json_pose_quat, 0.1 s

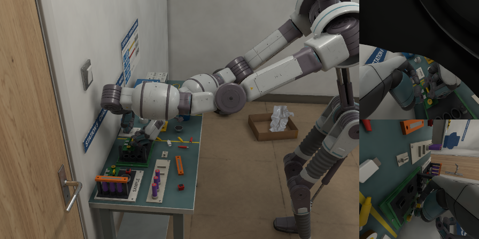R 861 265 856, 85 -7 -53, 0 99 -13, 3, tips 22 43 153, 24 77 154, 9 56 79. L 877 269 908, 0 0 -100, 0 100 0, 0, tips 24 -45 133, 27 -71 136, 9 -54 93. Base. Camera 504 1614 1807, 10 -85 -52, -99 -11 -1
{"right": {"position": [0.861, 0.265, 0.856], "rotation": [0.483, -0.034, 0.873, -0.057], "gripper": 0.003, "thumb": [0.022, 0.043, 0.153], "index": [0.024, 0.077, 0.154], "middle": [0.009, 0.056, 0.079]}, "left": {"position": [0.877, 0.269, 0.908], "rotation": [0.001, 0.000, -1.000, 0.001], "gripper": 0.000, "thumb": [0.024, -0.045, 0.133], "index": [0.027, -0.071, 0.136], "middle": [0.009, -0.054, 0.093]}, "base": [0.000, 0.000, 0.000]}

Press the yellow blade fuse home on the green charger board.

{"right": {"position": [0.862, 0.265, 0.856], "rotation": [0.482, -0.034, 0.873, -0.057], "gripper": 0.000, "thumb": [0.024, 0.056, 0.149], "index": [0.025, 0.065, 0.151]}, "left": {"position": [0.878, 0.269, 0.908], "index": [0.027, -0.072, 0.136]}}
